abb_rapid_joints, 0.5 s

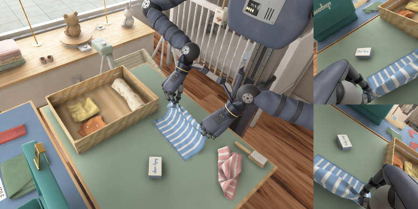R joints 40 44 -89 124 9 -77 95, 369 -108 931, -9 12 -99, 99 -7 -10, 0, tips 15 37 124, 18 50 125, 7 45 63, -10 43 56, -22 42 51. L joints 25 41 -68 120 14 -66 72, 385 76 931, -13 -21 -97, -99 14 11, 0, tips 12 -35 125, 17 -48 124, 7 -45 63, -10 -43 56, -22 -42 51. Torso joints 878. Base. Camera 872 328 1604, -46 -51 -72, -76 65 3
T_ROB_R: MoveAbsJ [39.6,44.3,-88.8,124.3,8.9,-77.0,95.2], vmax, fine, tool0;
T_ROB_R: g_MoveTo 0.0;
T_ROB_R: Set_thumb [15.3,36.8,124.5];
T_ROB_R: Set_index [17.6,50.1,125.3];
T_ROB_R: Set_middle [6.5,44.9,62.7];
T_ROB_R: Set_ring [-10.2,43.0,56.1];
T_ROB_R: Set_little [-21.9,41.6,51.0];
T_ROB_L: MoveAbsJ [25.2,41.4,-68.4,119.9,14.3,-65.7,71.5], vmax, fine, tool0;
T_ROB_L: g_MoveTo 0.0;
T_ROB_L: Set_thumb [12.4,-35.2,124.6];
T_ROB_L: Set_index [17.4,-47.6,124.5];
T_ROB_L: Set_middle [6.5,-44.9,62.8];
T_ROB_L: Set_ring [-9.7,-42.7,55.8];
T_ROB_L: Set_little [-21.7,-41.5,50.8];
Set_torso [877.7];
Set_base [0.0,0.0,0.0];

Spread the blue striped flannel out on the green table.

T_ROB_R: MoveAbsJ [37.2,43.5,-90.9,121.9,12.5,-74.8,95.6], vmax, fine, tool0;
T_ROB_R: Set_thumb [16.1,53.4,118.9];
T_ROB_R: Set_index [20.0,32.4,117.3];
T_ROB_R: Set_middle [6.6,44.8,62.6];
T_ROB_R: Set_ring [-10.6,42.6,55.6];
T_ROB_R: Set_little [-21.3,41.1,51.6];
T_ROB_L: MoveAbsJ [22.5,41.4,-69.9,117.8,17.5,-65.4,71.2], vmax, fine, tool0;
T_ROB_L: g_MoveTo 0.4;
T_ROB_L: Set_thumb [16.7,-53.9,118.4];
T_ROB_L: Set_index [20.2,-32.1,117.6];
T_ROB_L: Set_middle [6.6,-44.6,62.9];
T_ROB_L: Set_ring [-9.8,-43.0,55.5];
T_ROB_L: Set_little [-21.3,-41.5,50.8];
Set_base [-0.1,0.0,0.0];
